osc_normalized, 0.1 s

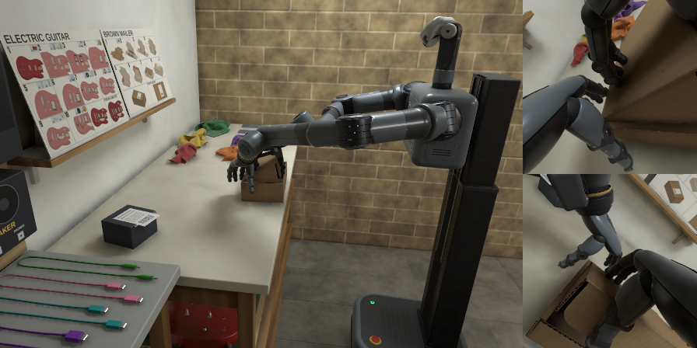R 628 91 955, 16 2 -99, 98 14 16, 88, tips 17 -18 119, 27 85 125, 6 88 125, -16 81 121. L 696 146 906, -1 -7 -100, -63 78 -5, 96, tips 17 13 122, 29 -106 123, 6 -107 124, -18 -107 121. Base. Camera 363 1425 1465, 19 -91 -37, -98 -21 2

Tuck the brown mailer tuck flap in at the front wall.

[0.000, 0.000, 0.000, 0.000, 0.000, 0.000, -0.53, 0.000, 0.000, 0.000, 0.000, 0.000, 0.000, 0.000, 0.000, 0.000, 0.000, 0.000, 0.000, 0.000, 0.000, 0.000, 0.000, 0.000, 0.000, -1.00, 0.000, 0.000, 0.000, 0.000, 0.000, 0.000, 0.000, 0.000, 0.000, 0.000, 0.000, 0.000, 0.000, 0.000, 0.000]
